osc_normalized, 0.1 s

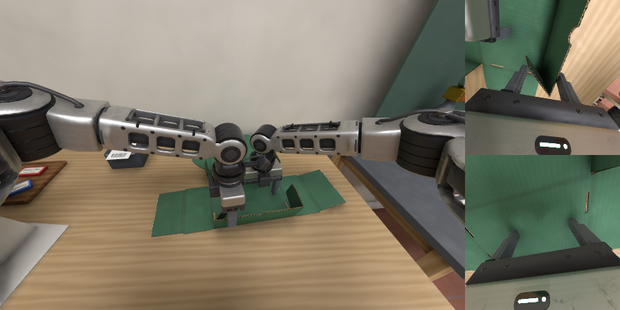R 494 -101 15, 0 0 -100, 12 -99 0, 100. L 392 -7 75, 1 0 -100, -99 -14 -1, 59. Base. Camera 122 -3 469, 78 -3 -62, -4 -100 0

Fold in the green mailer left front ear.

[0.000, 0.000, 0.000, 0.000, 0.000, 0.000, -0.81, 0.086, 0.061, 0.064, -0.001, 0.000, 0.018, -0.55, 0.000, 0.000, 0.000]
